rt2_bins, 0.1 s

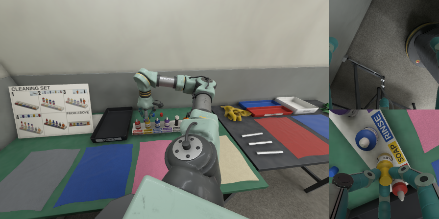R 331 -512 101, 2 1 -100, 55 83 2, 13, tips 0 -14 146, 15 8 146, -11 7 146. L 524 330 238, 0 0 -100, 0 -100 0, 142, tips 0 82 147, 71 -41 147, -71 -41 147. Base. Head -69 35. Camera 56 -83 520, 29 -76 -58, -93 -36 0

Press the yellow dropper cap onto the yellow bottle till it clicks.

0 128 128 127 128 128 128 228 128 130 127 126 127 126 130 127 126 128 128 128 128 128 128 0 128 128 128 128 128 128 128 128 128 128 128 128 128 128
